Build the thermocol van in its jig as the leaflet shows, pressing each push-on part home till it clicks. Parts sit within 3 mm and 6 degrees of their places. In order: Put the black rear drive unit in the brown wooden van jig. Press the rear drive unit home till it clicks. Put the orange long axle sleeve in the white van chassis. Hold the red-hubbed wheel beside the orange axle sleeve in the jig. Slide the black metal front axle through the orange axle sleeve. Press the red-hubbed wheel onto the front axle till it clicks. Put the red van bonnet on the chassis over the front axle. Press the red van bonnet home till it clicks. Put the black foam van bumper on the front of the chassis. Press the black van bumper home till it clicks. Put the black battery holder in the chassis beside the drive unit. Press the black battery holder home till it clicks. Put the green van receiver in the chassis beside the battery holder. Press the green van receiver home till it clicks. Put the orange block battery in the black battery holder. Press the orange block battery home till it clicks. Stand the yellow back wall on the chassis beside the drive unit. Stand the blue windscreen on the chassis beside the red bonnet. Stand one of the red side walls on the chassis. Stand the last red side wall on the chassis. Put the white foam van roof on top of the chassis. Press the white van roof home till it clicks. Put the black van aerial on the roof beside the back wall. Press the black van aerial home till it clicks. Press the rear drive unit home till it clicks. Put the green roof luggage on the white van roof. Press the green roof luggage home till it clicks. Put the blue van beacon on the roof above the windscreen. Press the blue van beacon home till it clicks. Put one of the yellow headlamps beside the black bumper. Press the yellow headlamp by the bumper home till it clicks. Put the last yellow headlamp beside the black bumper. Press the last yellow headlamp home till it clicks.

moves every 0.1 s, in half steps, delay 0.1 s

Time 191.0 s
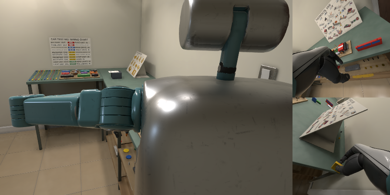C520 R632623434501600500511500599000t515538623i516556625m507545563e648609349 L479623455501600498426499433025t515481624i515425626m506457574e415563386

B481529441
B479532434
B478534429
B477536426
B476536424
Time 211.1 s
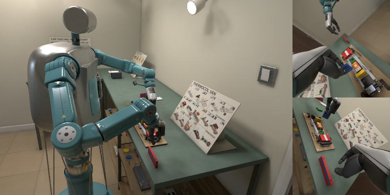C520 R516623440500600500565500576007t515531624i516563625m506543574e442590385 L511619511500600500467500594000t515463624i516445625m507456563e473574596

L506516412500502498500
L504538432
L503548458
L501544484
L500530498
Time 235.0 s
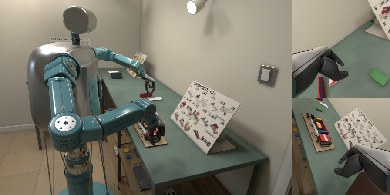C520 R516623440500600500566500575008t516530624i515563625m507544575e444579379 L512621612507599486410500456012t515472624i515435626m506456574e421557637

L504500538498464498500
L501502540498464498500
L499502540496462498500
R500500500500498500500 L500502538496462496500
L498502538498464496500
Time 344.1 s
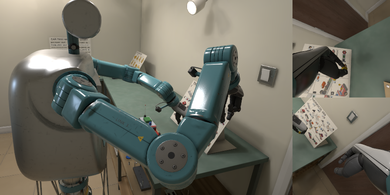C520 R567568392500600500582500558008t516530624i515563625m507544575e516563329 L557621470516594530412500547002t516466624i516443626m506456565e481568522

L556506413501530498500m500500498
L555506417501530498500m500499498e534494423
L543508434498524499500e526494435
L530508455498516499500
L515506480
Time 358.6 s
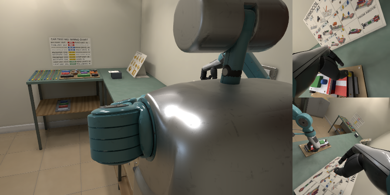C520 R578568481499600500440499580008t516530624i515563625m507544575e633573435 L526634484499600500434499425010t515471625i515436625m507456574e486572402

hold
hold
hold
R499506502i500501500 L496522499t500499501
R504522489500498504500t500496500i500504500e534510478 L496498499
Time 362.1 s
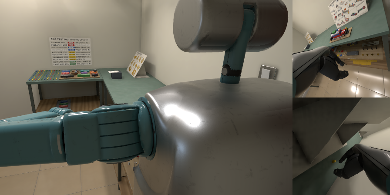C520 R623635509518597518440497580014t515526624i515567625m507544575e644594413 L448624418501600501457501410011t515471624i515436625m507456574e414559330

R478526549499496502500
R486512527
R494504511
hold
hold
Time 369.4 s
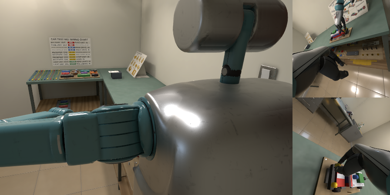C520 R511635475500597524401497513001t516535624i516558626m507544567e594601424 L448624418501600501457501410011t515471624i515436625m507456574e414559330

R502500505
R503502510
hold
R501500503
hold
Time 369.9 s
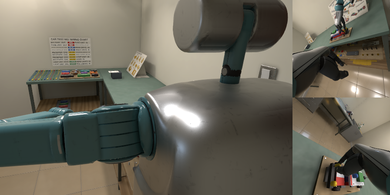C520 R511635476500597524401497513001t516535625i516558626m507544567e594601425 L448624418501600501457501410011t515471624i515436625m507456574e414559330

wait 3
R500502500
R500504500
R500506500
R498506499
R498506499
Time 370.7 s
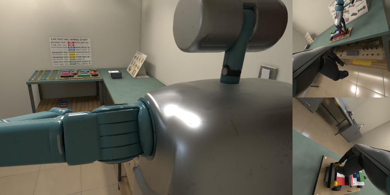C520 R511636476500597524401497513001t516535625i516558626m507544567e594601424 L448624418501600501457501410011t515471624i515436625m507456574e414559330

R500508500
R500508500
R500506500
hold
hold
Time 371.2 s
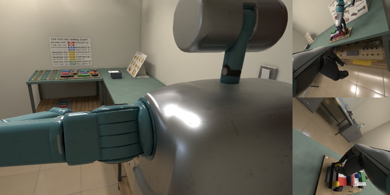C520 R511638476500597524401497513001t516535624i516558626m507544567e593601424 L448624418501600501457501410011t515471624i515436625m507456574e414559330

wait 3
Rt500502499i500498499
Rt500501500i500499500
Rt500499500i500501500
Rt500498500i500502500
Rt500497500i500502500
Rt500497500i500503500
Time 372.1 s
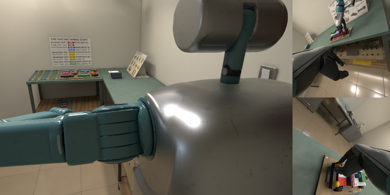C520 R511638476500597524401497513004t516532625i516560626m507544567e593601424 L448624418501600501457501410011t515471624i515436625m507456574e414559330

Rt500496500i499505500m500500502
hold
hold
Rm499500502
R500492500m499500502
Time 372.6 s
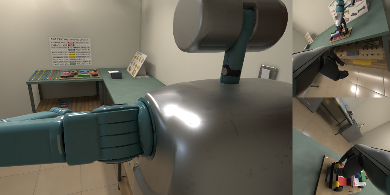C520 R511638476500597524401497513010t516529625i515565626m507544569e593601424 L448624418501600501457501410011t515471624i515436625m507456574e414559330

R500478500
R497468503494502500500m500500502
R492466505483504500500m500500502
R483476506474506501500m500500502
R476492506470506500500m500500502
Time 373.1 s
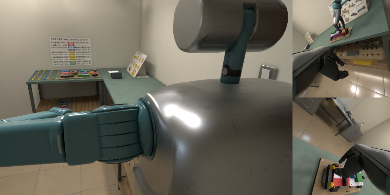C520 R509631477500599513401498516011t516529624i515565626m506543572e590597427 L448624418501600501457501410011t515471624i515436625m507456574e414559330

R479508505474506501500m500500502
R489518502483504500500
R497518501
R500510500497502501500
R500504500
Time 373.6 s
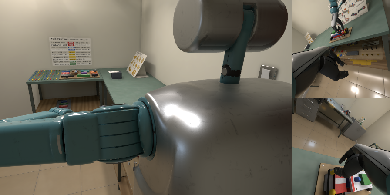C520 R507634477500600500402500519011t516529625i515565626m506543574e584593428 L448624418501600501457501410011t515471624i515436625m507456574e414559330

R500500500500500500500
hold
R500502500
R502508501
R502514501
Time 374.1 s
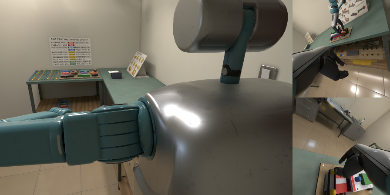C520 R507634477500600500402500519011t516529624i515565626m506543574e584593428 L448624418501600501457501410011t515471624i515436625m507456574e414559330

R502518501t499500500
R502522501
R502526501
R502526501
R502528501
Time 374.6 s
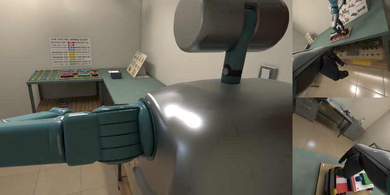C520 R507635477500600500402500519012t515527624i515565626m506543574e583593428 L448624417501600501457501410011t515471624i515436625m507456574e414559330

R504530501t499502500
hold
Rt499503500
hold
Rt499504500
hold
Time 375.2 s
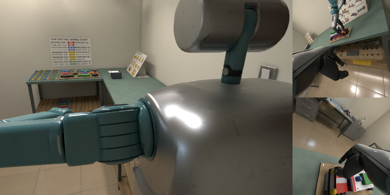C520 R507635477500600500402500519012t515528624i515565626m506543574e583593428 L448624417501600501457501410011t515471624i515436625m507456574e414559330

hold
hold
hold
Rt498504500
hold
hold
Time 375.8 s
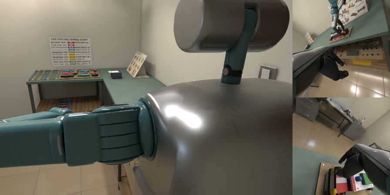C520 R507635477500600500402500519011t515528625i515565626m506543574e583593428 L448624417501600501457501410011t515471624i515436625m507456574e414559330

hold
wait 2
R504502501t498502499i500502500 Lt500504500i500496500
R504472500t498495499i500507499 Lt500509500i500490500
R514438492501504503500t499486499i500513499 Lt500514500i500485500
R529416479501508503500t501480500i500517500 Lt500517500i500483500
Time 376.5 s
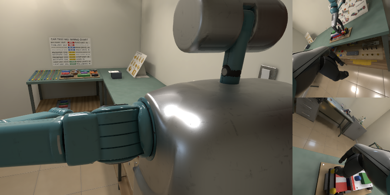C520 R507631477501600499402501519014t514527624i515569625m506543574e586593429 L448624418501600501457501410019t515476625i515430625m507456574e414559330

R549426467499510502500t502479500i500518500e564502511 Lt500517500i500484500
R561444456498510499500e578506508
R570458449498510499500
R574466444498510499500
R578474444498510499500
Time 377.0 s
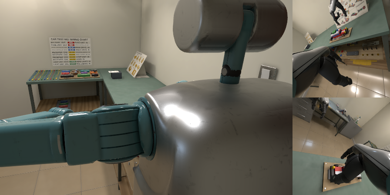C520 R522614466500600500404499529046t515505624i515589625m506543574e604596429 L448624418501600501457501410046t515495625i515411625m507456574e414559330

R581484442498510499500
R581494442498510499500
R576504443498510499500
R560512454498508499500
R541516470
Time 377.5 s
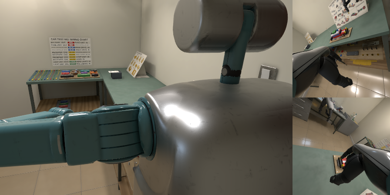C520 R542612451499600501407499537047t515504624i515589625m506543574e624601420 L448624418501600501457501410047t515496625i515411625m507456574e414559330

R520510486498502499500
hold
hold
hold
hold
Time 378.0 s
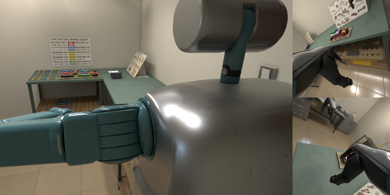C520 R546613448499600500408500539047t515504624i515589625m506543574e627601418 L448624418501600501457501410047t515496625i515411625m507456574e414559330

hold
hold
hold
hold
hold
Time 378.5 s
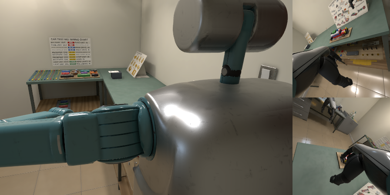C520 R546613448499600500408500539047t515504624i515589625m506543574e627601418 L448624418501600501457501410047t515496625i515411625m507456574e414559330

done
